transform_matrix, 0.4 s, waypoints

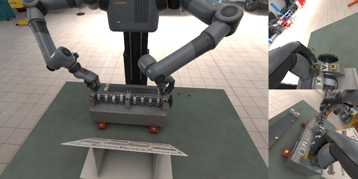R 387 -198 193, 1 0 -100, 13 99 1, 3, tips 13 37 122, 24 55 123, 6 58 124, -13 40 60. L 391 194 194, -1 1 -100, 52 -85 -1, 18, tips 17 -29 124, 25 -64 125, 6 -64 124, -13 -40 67. Base. Camera 912 87 704, -72 -8 -69, -9 100 -2
right matrix: -0.991 0.131 0.010 0.387 0.131 0.991 0.004 -0.198 -0.010 0.005 -1.000 0.193; gripper: 0.003; thumb: 0.013 0.037 0.122; index: 0.024 0.055 0.123; middle: 0.006 0.058 0.124; ring: -0.013 0.040 0.060
left matrix: 0.851 0.524 -0.008 0.391 0.524 -0.851 0.005 0.194 -0.004 -0.008 -1.000 0.194; gripper: 0.018; thumb: 0.017 -0.029 0.124; index: 0.025 -0.064 0.125; middle: 0.006 -0.064 0.124; ring: -0.013 -0.040 0.067
base: 0.000 0.000 0.000

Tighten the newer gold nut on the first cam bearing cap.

right matrix: -0.940 0.340 0.013 0.389 0.340 0.940 0.011 -0.196 -0.008 0.014 -1.000 0.195; gripper: 0.000; thumb: 0.021 0.062 0.112; index: 0.023 0.045 0.120; middle: 0.006 0.043 0.117; ring: -0.013 0.041 0.058
left matrix: 0.857 0.516 -0.006 0.392 0.516 -0.857 0.003 0.194 -0.004 -0.005 -1.000 0.195; gripper: 0.019; thumb: 0.017 -0.030 0.124
base: 0.001 0.000 0.001
